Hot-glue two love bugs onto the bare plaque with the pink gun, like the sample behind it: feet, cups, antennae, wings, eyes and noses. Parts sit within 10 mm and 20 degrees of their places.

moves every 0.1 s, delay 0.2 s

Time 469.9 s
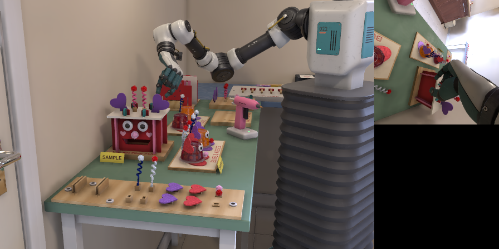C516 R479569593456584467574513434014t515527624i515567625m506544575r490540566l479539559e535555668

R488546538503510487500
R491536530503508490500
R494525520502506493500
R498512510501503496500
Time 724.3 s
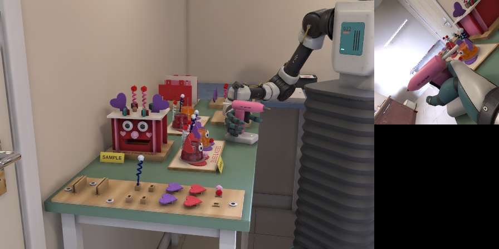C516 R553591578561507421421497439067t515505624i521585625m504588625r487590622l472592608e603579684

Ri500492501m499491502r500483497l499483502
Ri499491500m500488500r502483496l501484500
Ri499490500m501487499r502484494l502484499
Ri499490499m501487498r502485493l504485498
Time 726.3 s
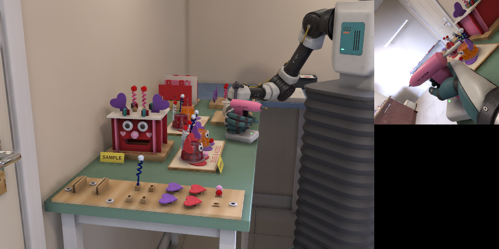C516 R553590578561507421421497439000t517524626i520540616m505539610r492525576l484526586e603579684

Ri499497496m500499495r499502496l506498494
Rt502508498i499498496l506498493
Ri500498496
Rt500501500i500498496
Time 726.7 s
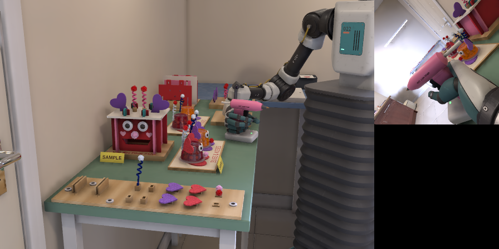C516 R553591578561507421421497439004t515518624i519537611m505537603r492525574l484525584e603579684

R501494499i501498495
R501482499
R497469500501501501500
R487461502504504504500
R476456503507507508500
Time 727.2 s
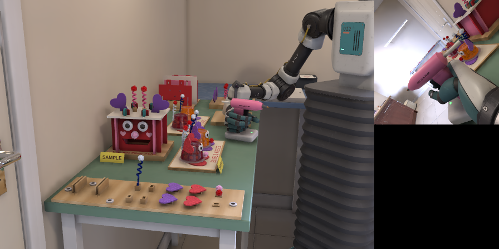C516 R553589578561507421421497439001t515520624i520534604m505537603r492525574l484524583e602578685

R467448504507510511500
R462443504507511514500
R457443504508511515500
R451450505510510515500
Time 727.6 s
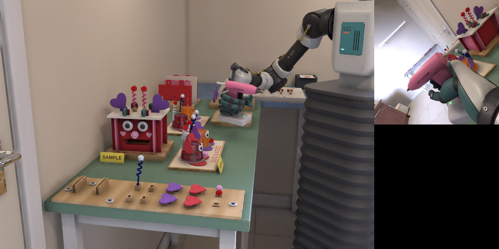C516 R545573579553517417417494445001t515520624i520534604m505537603r492525574l484524583e594569693

R444460509513511513500
R439472515516512511500
R436482522518513508500
R438491528520513505500
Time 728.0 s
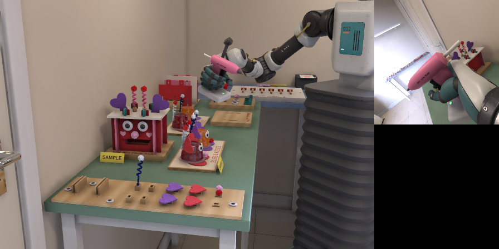C516 R526556582537536415412484455001t516519624i520534604m505537603r492525574l484524583e582560694

R441498534522513503500
R447504539525512501500
R454510546527509499500
R464515551529505498500i500499499
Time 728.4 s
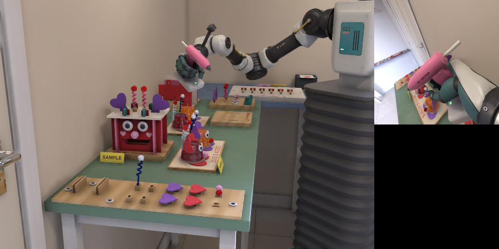C516 R502552592520559422407487466001t516519624i520534604m505537603r492525574l484524583e573556688

R475520557530499499500
R484524559530494502500
R490529559528490506500
R488533555522490507500
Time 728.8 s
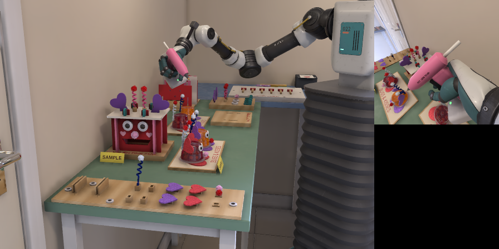C516 R485560615516585450405500470000t516519624i520533603m505537603r492525574l484524583e566551684

R480539549514497505500
R472544539505506500500
R470550526499514493500
R475550514496516489500
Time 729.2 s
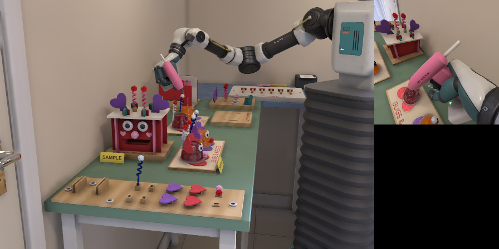C516 R478574636513596473407502463000t516519624i520533603m505537603r492525574l484524583e567551685

R485541502495514489500
R494527497497509492500
R500512496499505496500
R502502499500502499500
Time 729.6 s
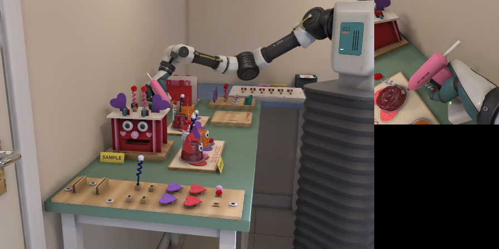C516 R470591641519592467403512478000t516519624i520533603m505537603r492525574l484525583e564555675

hold
hold
hold
hold
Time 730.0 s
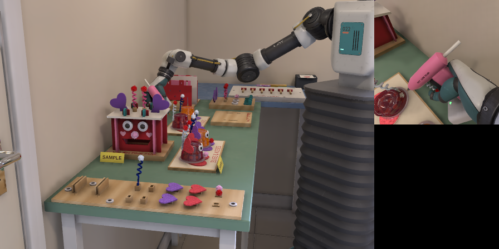C516 R469594641521591465403515482000t516519624i520533603m505537603r492525574l484525583e563556673

hold
R503496499
hold
hold
hold
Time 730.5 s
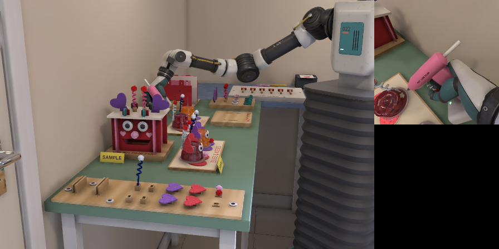C516 R470594640521591465403515482000t516519624i520533603m505537603r492525574l484525583e563556673

R501497500i499499495m500498493
hold
Ri500499495
Ri500499495
Ri501499494m501498498
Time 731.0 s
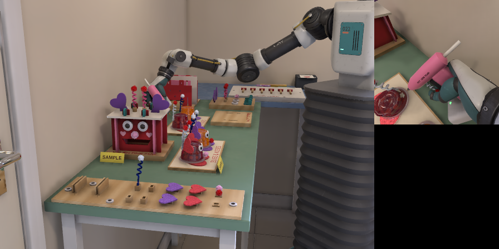C516 R469594640521591465403515482000t516519624i519532598m505535597r492525574l484524583e563556673

Ri501498494
Ri500497493m501498498
hold
hold
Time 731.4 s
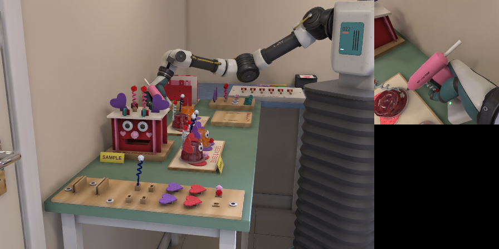C516 R469594640521591465403515482000t516519624i520532595m506534596r492525574l484524583e563556673

hold
R502497500
R502497501
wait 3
R508500497501500501500
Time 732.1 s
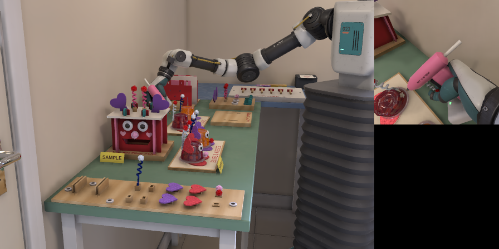C516 R470594641521591465403515482000t516519624i520532594m506534595r492525574l484524583e563556673

R513503494501500502500
R514503494
R510500496500500501500
hold
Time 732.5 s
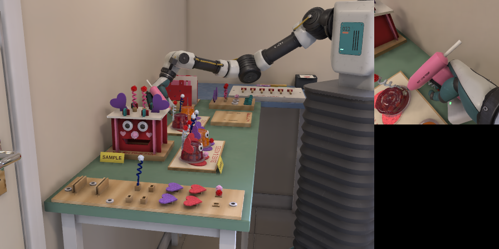C516 R472596639520592465403514482000t516519624i520532594m506534595r492525574l484524583e565557675

hold
hold
R502497499i499498493m499496489
Rm499495489
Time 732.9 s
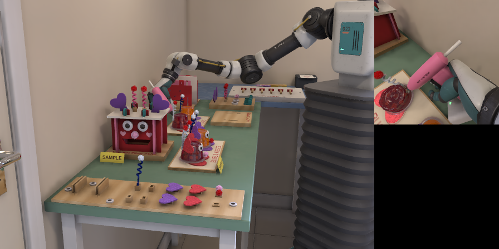C516 R473596639519592465403514482000t516519624i520532594m506534595r492525574l484524583e567558677

hold
Rt500501500m500496493
hold
Ri499499495
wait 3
Ri500498493m500497490
Rm500496489
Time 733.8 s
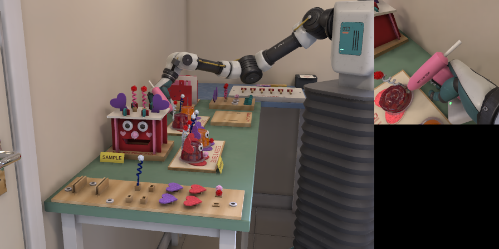C516 R473596639519592465403514482000t515519624i518532591m505532591r492525574l484524583e567558677

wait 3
Rm500497492
Ri500499495l506499494
hold
hold
R501500500
R500504500
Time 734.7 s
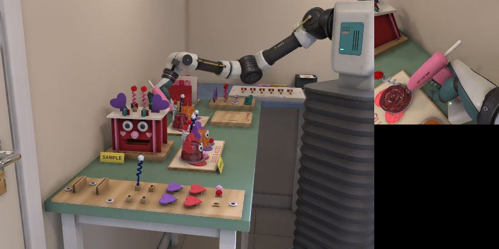C516 R473596639519592465403514482000t515519624i519532588m505532588r492525574l484524582e567558677

R500506500
hold
hold
hold
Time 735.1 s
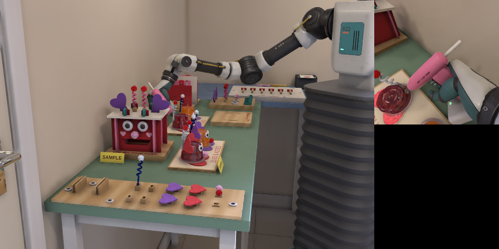C516 R473598639520592465403514482000t515519624i519532588m505531588r492525574l484524582e567559676

Ri500500505m500502508
Ri500501506m500505511
Ri501502506m500508512
Ri501501506m500508511
Ri500500504m500501505
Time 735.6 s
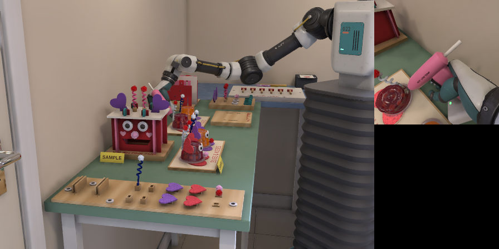C516 R473598639519592465403514482000t516520624i519533595m505535597r492525574l484524583e567559676

Ri499498503m500496501
Rm500495497
hold
hold
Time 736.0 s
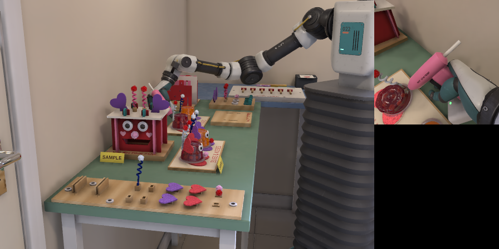C516 R473598639519592465403514482001t516520624i519534600m506538604r492525574l484524583e567559676

Ri500501499
Rt499500500
Rm500499500
Rt498501500
R497493503t499501500
R489486507
R492469506500499502500
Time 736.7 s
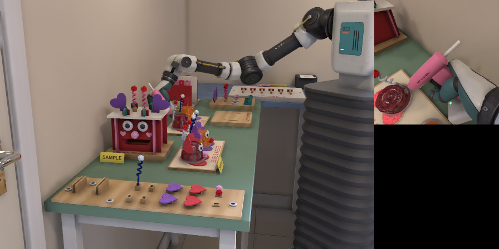C516 R473598639519592465403514482000t515520624i519534600m506534602r492525574l484524583e567559676

R506448498501497504500
R524432489501495506500
R543432474497492505500
R558440462494489502500
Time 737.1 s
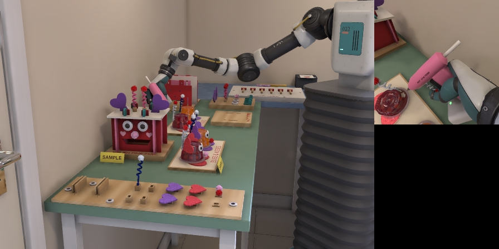C516 R471589640518592465403512480000t514520624i519534600m506534602r492525574l484524583e565555677

R574456445488486497500
R590474428481482490500
R597496419473480484500
R589514424468483483500
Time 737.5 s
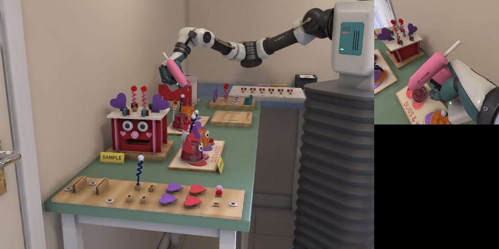C516 R494565624521589459407506465000t514520624i519534600m506534602r492525574l484524583e572537701

R575525435466487484500
R566533444465491485500
R561536450464494486500
R558540455465497487500
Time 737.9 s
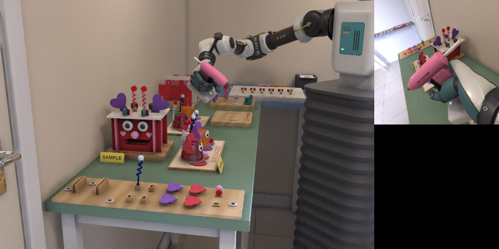C516 R524569599545565439417506445000t514520624i519534600m506534602r492525574l484524583e576541703

R551541457468499488500
R543542460472500489500
R526533473482500493500
R512523487
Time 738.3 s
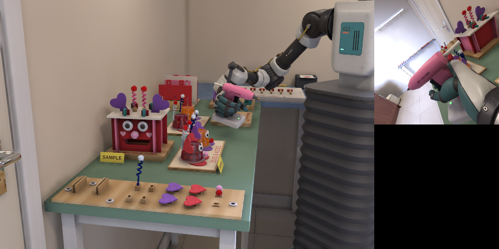C516 R546582581557524422420494440000t514520624i519534600m506534602r492525574l484524583e595572690

R502511498
hold
hold
hold
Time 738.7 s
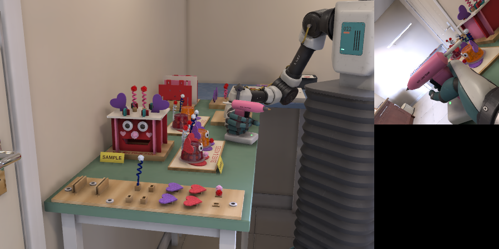C516 R553591574559507419420489441000t514520624i519534600m506534602r492525574l484525583e605582679

R501503499501500500500r499501498l504499496
Rr500500499l502499499
Rt500499500i500501500m500501500r500501501l499500500
Rt500496500i501503501m500503501r499503501l498501501
Rt500494501i501504503m500505502r499504502l498503503
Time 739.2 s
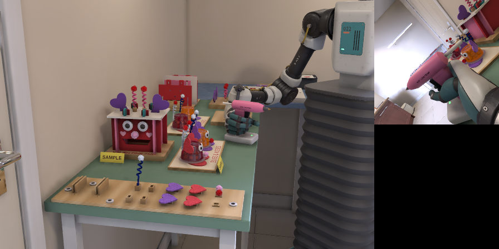C516 R553591574559507419420489441000t514520624i519534600m506534602r492525575l483525584e605582679

Rt500479500i503530520m499535517r496531533l492535522
R498500502t501472499i502536523m499542520r495556542l490569521
R488497516t501477498i501539517m499539515r496561534l492558514
R476493533t501494499i500528506m500522505r500532513l498530500
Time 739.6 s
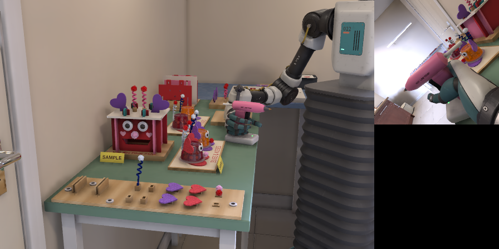C516 R553592574559508419420490441033t514506625i521552615m504555615r489541599l478546602e605582679

R468490545t500507500i499518501m500514502r501512502l501507498
R469489545t500511500i499510500m500509501r501504500
R480491529t500507500i500505500l500502499
R492495511i500503500r500503500
